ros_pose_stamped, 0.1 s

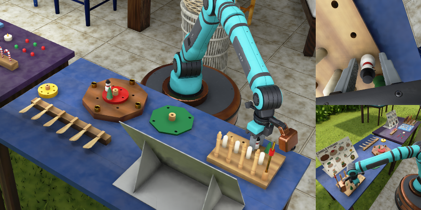R 631 616 39, 0 0 -100, -96 28 0, 39. Camera 1942 958 1230, -67 -40 -62, -54 84 5
pose: {position: {x: 0.6312, y: 0.6159, z: 0.0392}, orientation: {x: 0.601, y: -0.799, z: 0.000, w: 0.001}}
gripper: {position: 0.0394}

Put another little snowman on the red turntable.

pose: {position: {x: 0.6312, y: 0.6160, z: 0.0370}, orientation: {x: 0.601, y: -0.799, z: 0.001, w: 0.002}}
gripper: {position: 0.0004}
